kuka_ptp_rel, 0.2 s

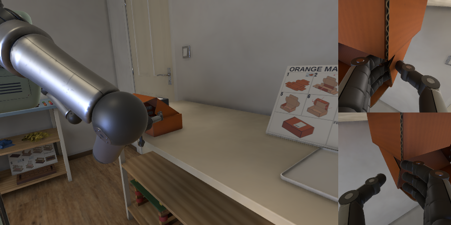R joints 40 57 -106 122 64 -8 -53, 512 -132 110, 89 45 8, -45 89 -1, 27, tips 0 -24 144, 23 19 146, 0 21 147, -23 20 147. L joints 42 55 -102 117 59 -9 -48, 549 118 115, 88 -47 10, 47 88 1, 0, tips 0 9 144, 23 -6 146, 0 -8 147, -23 -10 146. Torso joints 702. Base. Camera 57 -864 326, 57 78 -24, 80 -60 -7

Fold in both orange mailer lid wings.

R: PTP_REL {A1 0.92, A2 4.60, A3 -1.90, A4 0.71, A5 0.12, A6 2.87, A7 2.88}
R: GRIP(49.7)
R: SET_thumb({thumb_x 0.0, thumb_y -6.8, thumb_z 0.2})
R: SET_index({index_x 0.0, index_y 7.0, index_z 0.3})
R: SET_middle({middle_x 0.0, middle_y 7.2, middle_z 0.1})
R: SET_ring({ring_x 0.0, ring_y 6.6, ring_z 0.1})
L: PTP_REL {A1 0.08, A2 0.05, A3 0.03, A4 0.06, A5 -0.09, A6 -0.09, A7 0.05}
SET_torso({t1 -0.9})
